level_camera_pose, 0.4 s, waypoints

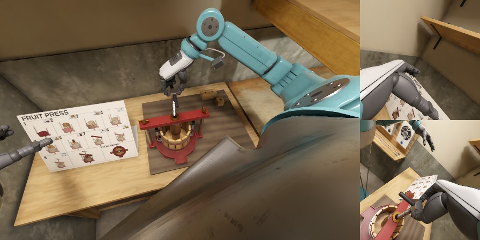R -22 377 377, 1 100 -1, -97 0 -22, 10, tips 15 29 124, 15 64 125, 6 45 62. L -355 313 172, 24 32 92, 97 -1 -26, 96, tips 15 12 123, 21 -106 124, 4 -106 125. Base. Head -39 55. Camera 766, 0 82 57, 100 0 0
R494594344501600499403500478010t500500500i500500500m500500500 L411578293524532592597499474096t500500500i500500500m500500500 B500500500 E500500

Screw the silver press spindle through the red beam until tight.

R494597344500600500403500478000t502517495i503483494 E501500
